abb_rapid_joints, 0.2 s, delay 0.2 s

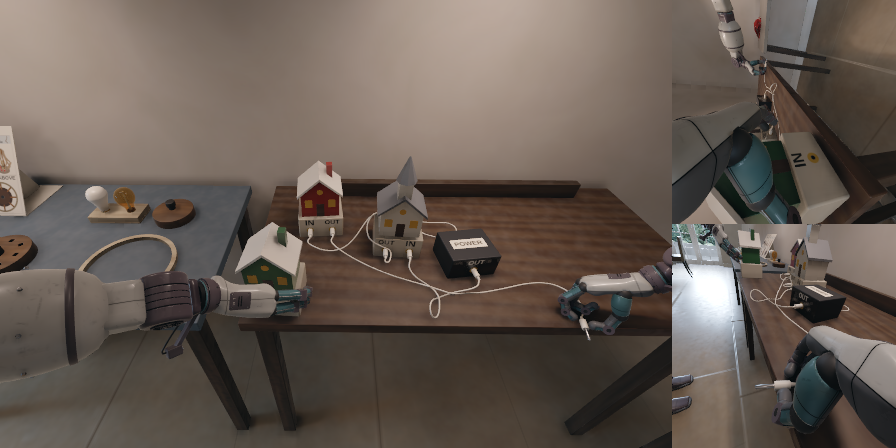R joints 36 59 -24 52 108 -86 -68, 536 -646 0, -30 28 -91, 67 74 1, 10, tips 24 36 133, 26 80 135, 9 54 93. L joints 81 59 -103 117 34 -14 -25, 616 119 91, 73 -12 -67, 16 99 0, 119, tips 21 36 139, 30 -151 139, 6 -152 140. Torso joints 552. Base. Camera 134 -6 702, 76 -6 -64, -8 -100 0
T_ROB_R: MoveAbsJ [35.9,59.3,-24.1,51.9,108.4,-86.2,-68.5], vmax, fine, tool0;
T_ROB_R: g_MoveTo 10.2;
T_ROB_R: Set_thumb [24.2,36.3,133.2];
T_ROB_R: Set_index [26.0,79.7,135.2];
T_ROB_R: Set_middle [8.7,54.0,93.0];
T_ROB_L: MoveAbsJ [81.2,59.4,-102.8,117.1,33.7,-13.8,-24.7], vmax, fine, tool0;
T_ROB_L: g_MoveTo 119.0;
T_ROB_L: Set_thumb [21.3,35.8,138.8];
T_ROB_L: Set_index [29.6,-150.9,139.2];
T_ROB_L: Set_middle [5.6,-151.5,140.0];
Set_torso [552.4];
Set_base [0.0,0.0,0.0];

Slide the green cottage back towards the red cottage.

T_ROB_R: MoveAbsJ [36.0,59.3,-24.1,51.8,108.4,-86.3,-68.6], vmax, fine, tool0;
T_ROB_R: g_MoveTo 3.6;
T_ROB_R: Set_thumb [23.5,39.7,133.2];
T_ROB_R: Set_index [26.7,71.4,135.2];
T_ROB_R: Set_middle [8.7,54.0,93.1];
T_ROB_L: Set_thumb [21.4,36.0,138.7];
T_ROB_L: Set_index [30.1,-150.8,139.0];
T_ROB_L: Set_middle [5.7,-151.3,140.4];
Set_base [0.1,0.0,0.0];
